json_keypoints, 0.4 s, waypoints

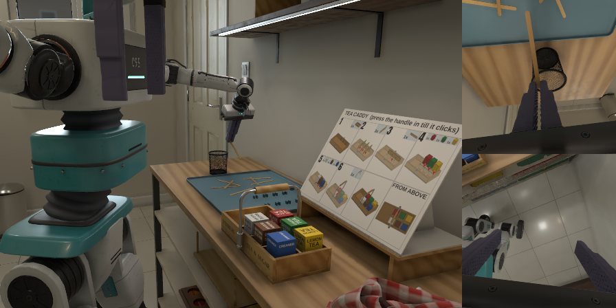R 288 -359 417, 0 0 -100, 0 -100 0, 128. L 278 711 169, -28 44 -85, -84 -55 -1, 6. Base. Camera 454 -798 432, -11 97 -21, 99 11 1
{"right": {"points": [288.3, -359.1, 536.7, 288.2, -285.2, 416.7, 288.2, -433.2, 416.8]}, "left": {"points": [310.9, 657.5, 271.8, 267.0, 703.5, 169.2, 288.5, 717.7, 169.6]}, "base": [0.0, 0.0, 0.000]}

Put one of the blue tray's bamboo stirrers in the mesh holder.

{"right": {"points": [288.2, -359.1, 536.7, 288.2, -285.1, 416.7, 288.2, -433.1, 416.7]}, "left": {"points": [265.1, 679.3, 300.2, 214.3, 754.2, 220.7, 232.0, 763.6, 220.7]}}
